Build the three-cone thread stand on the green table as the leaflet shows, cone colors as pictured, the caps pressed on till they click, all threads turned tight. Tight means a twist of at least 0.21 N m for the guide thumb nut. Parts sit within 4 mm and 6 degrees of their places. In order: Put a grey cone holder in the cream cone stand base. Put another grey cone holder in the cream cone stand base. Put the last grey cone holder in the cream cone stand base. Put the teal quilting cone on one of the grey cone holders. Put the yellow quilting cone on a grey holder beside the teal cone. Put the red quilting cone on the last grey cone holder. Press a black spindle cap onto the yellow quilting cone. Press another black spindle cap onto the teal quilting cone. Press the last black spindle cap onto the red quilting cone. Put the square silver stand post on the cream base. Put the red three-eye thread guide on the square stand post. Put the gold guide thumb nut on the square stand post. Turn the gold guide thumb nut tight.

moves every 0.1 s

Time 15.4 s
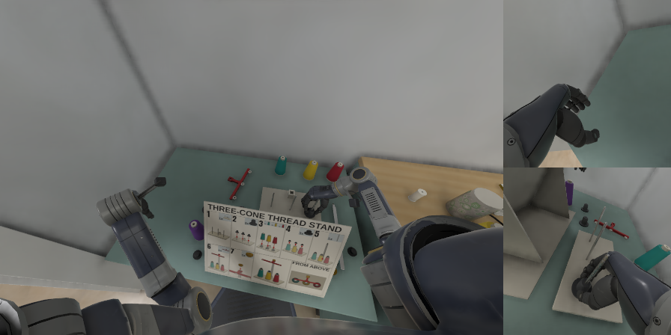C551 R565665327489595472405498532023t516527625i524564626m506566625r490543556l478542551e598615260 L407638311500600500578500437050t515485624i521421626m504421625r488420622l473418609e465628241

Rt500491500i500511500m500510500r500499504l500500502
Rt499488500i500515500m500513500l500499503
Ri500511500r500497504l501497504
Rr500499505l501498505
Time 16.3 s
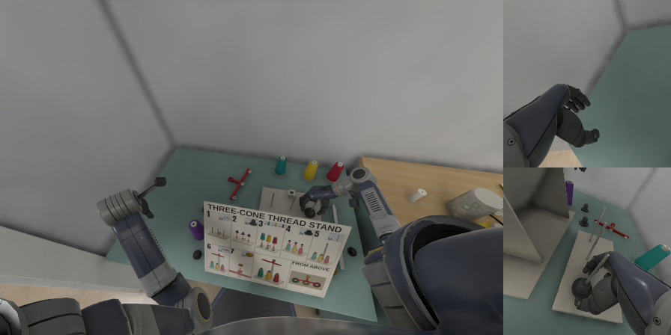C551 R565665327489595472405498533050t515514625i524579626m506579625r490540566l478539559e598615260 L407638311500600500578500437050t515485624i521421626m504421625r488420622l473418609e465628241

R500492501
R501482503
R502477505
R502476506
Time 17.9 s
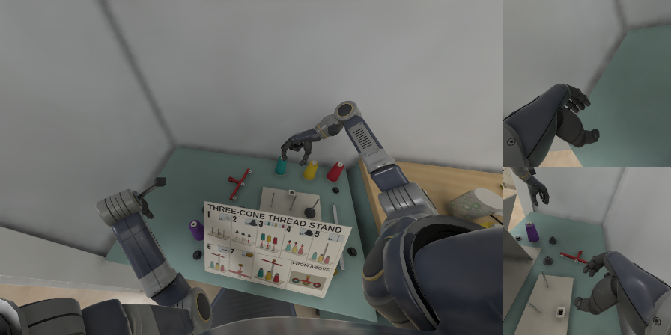C551 R541622361482592464410499544050t515514625i524579626m506579625r490540566l478539559e598593298 L407638311500600500578500437050t515485624i521421626m504421625r488420622l473418609e465628241

R491498509499502501500
R497499502
hold
hold
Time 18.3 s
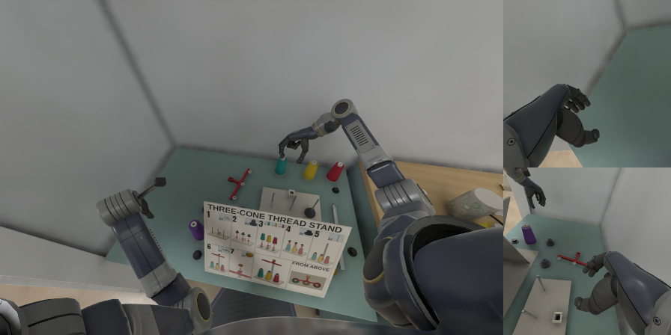C551 R539621363481591464411499545050t515514625i524579626m506579625r490540566l478539559e597592301 L407638311500600500578500437050t515485624i521421626m504421625r488420622l473418609e465628241

hold
hold
R499498499 L500499499
R499493499e500493501 L500494499e501494501
R500486499e500485500 L499486498e500486500
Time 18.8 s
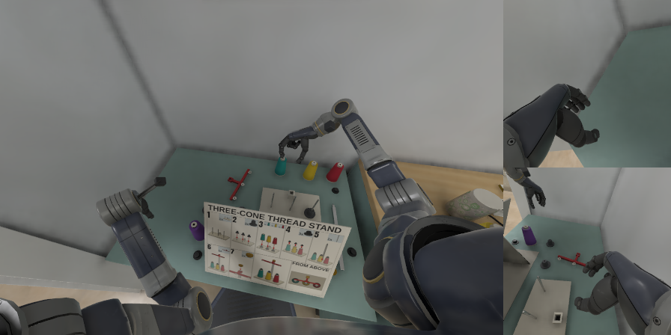C551 R539621363481591464411499545050t515514625i524579626m506579625r490540566l478539559e597593300 L407638311500600500578500437050t515485624i521421626m504421625r488420622l473418609e465629241

R500479499e500480500 L499479498e501480502
R500474498e500478501 L499475498e504478507
R499475498e500479501 L500476499e504478507
R499480499e499480501 L500480500e502480502
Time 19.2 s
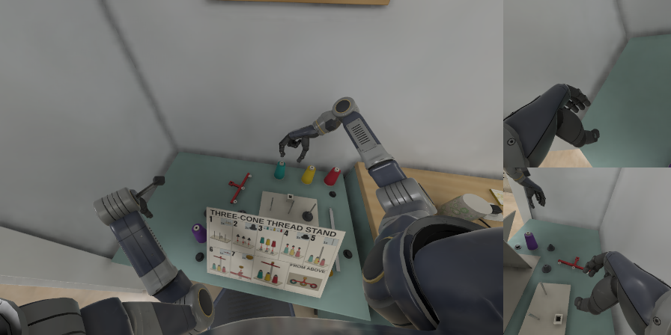C551 R539619363481591464411499545050t515514625i524579626m506579625r490540566l478539559e597593301 L407636311500600500578500437050t515485624i521421626m504421625r488420622l473418609e466629243

R499480499e499480501 L500481499e501480501
R499479499e499480501 L499480499e501480502
R500480499e499480501 L499480499e500480501
R500480499e499480500 L500481499e500480500
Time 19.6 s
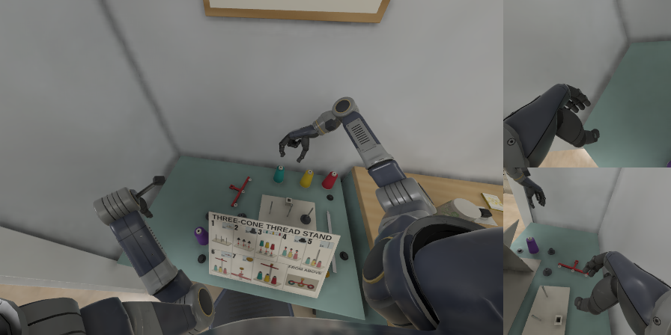C551 R539620363481591464411499545050t515514625i524579626m506579625r490540566l478539559e597593301 L407637311500600500578500437050t515485624i521421626m504421625r488420622l473418609e466629243

R499481498e499481500 L500482499e499480498
R499486498e499482499 L499487498e496482493
L499494498e497490495
hold
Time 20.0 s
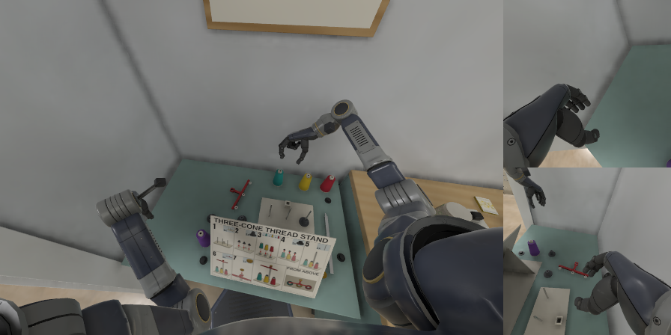C551 R539622363481591464410499545050t515514625i524579626m506579625r490540566l478539559e597592301 L406639311500600500578500437050t515485624i521421626m504421625r488420622l473418609e465629241

hold
hold
R500498499 L500499499
hold
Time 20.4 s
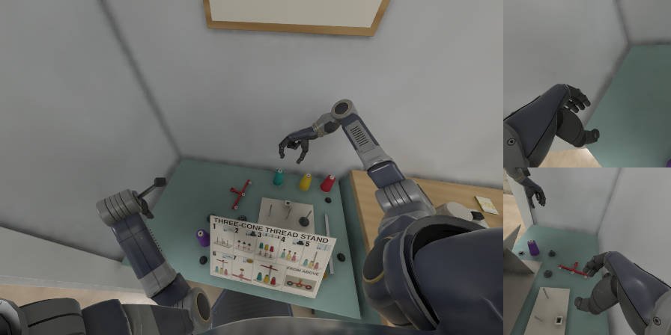C551 R539621362481591464411499545050t515514625i524579626m506579625r490540566l478539559e597592300 L407638311500600500578500437050t515485624i521421626m504421625r488420622l473418609e465629241

Re505492501
Re511484501
R499499499e512480501
Re511479502
